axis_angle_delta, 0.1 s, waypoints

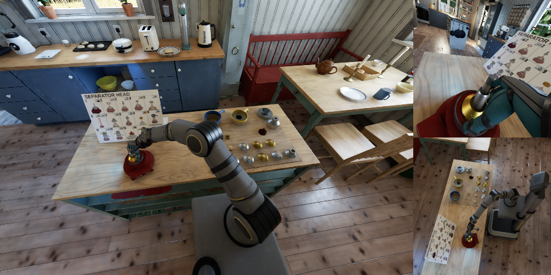R 442 475 92, -28 32 -91, 74 67 1, 45, tips 12 -1 105, 13 78 105, 5 37 62. Base. Head -8 52. Camera 14 149 724, 61 -9 -79, -15 -99 0

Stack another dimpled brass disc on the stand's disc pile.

position: 0.1 0.0 1.7; rotation: 0.62 -0.78 0.05 0.1; gripper: 5.0; thumb: -0.1 -0.5 -0.1; index: 0.0 0.0 0.0; middle: 0.0 0.0 0.0
base: 0.0 0.0 0.0
